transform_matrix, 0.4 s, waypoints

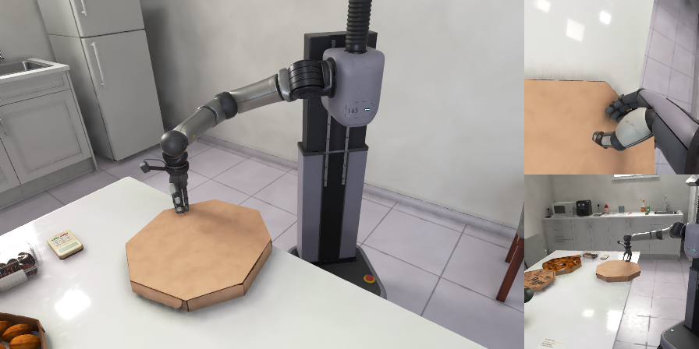R 253 -571 68, 56 8 -82, -81 -16 -57, 33, tips 12 15 105, 18 61 105, 3 61 105, -11 64 102. Camera 1108 -412 642, -87 9 -49, 12 99 -4
matrix: 0.177 -0.806 0.565 0.253 -0.984 -0.161 0.079 -0.571 0.028 -0.570 -0.822 0.068; gripper: 0.033; thumb: 0.012 0.015 0.105; index: 0.018 0.061 0.105; middle: 0.003 0.061 0.105; ring: -0.011 0.064 0.102

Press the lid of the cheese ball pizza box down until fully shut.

matrix: 0.177 -0.803 0.569 0.252 -0.984 -0.159 0.082 -0.570 0.025 -0.575 -0.818 0.118; gripper: 0.053; thumb: 0.012 0.004 0.105; index: 0.018 0.077 0.106; middle: 0.003 0.077 0.106; ring: -0.011 0.075 0.102
